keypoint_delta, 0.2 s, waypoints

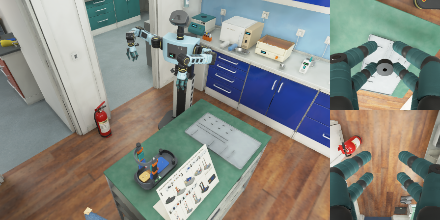R -315 1020 1869, 0 100 0, 74 0 -67, 37, tips 19 -27 132, 19 27 131, -19 27 131, -19 -27 131. L 118 934 1291, 0 100 0, 44 0 90, 20, tips 19 18 131, 19 -18 131, -19 -19 131, -19 19 131. Base. Camera 1314, 0 67 74, 100 1 0

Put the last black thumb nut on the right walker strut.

R499500498498501504504501498i500500500m500500500r500500500 L499501498503500505499500497t500501500i500500500m500517493r500482493 B503498502
